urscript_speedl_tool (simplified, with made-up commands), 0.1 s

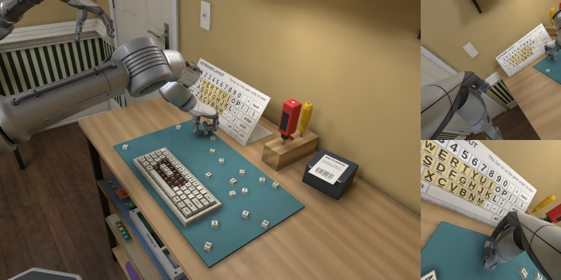R 13 658 966, 6 100 2, 96 -6 28, 4, tips 17 36 122, 19 65 124, 7 47 79, -11 44 70. L -397 382 1151, 0 100 0, -80 0 -60, 104, tips 9 10 133, 25 -112 135, 7 -113 135, -11 -113 131. Base. Camera 675, 3 58 81, 100 -5 0

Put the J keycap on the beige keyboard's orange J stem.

right: speedl(in_tool([-0.092, -0.059, -0.059, 0.00, 0.00, -0.13]), a=5)
right: rq_move(249)
right: set_thumb([0.000, 0.000, 0.000])
right: set_index([0.000, 0.000, 0.000])
right: set_middle([0.000, 0.000, 0.000])
right: set_ring([0.000, 0.000, 0.000])
left: speedl(in_tool([0.000, 0.000, 0.000, 0.00, 0.00, 0.00]), a=5)
left: rq_move(0)
left: set_thumb([0.000, 0.000, 0.000])
left: set_index([0.000, 0.000, 0.000])
left: set_middle([0.000, 0.000, 0.000])
left: set_ring([0.000, 0.000, 0.000])
set_base([0.000, 0.000, 0.00])
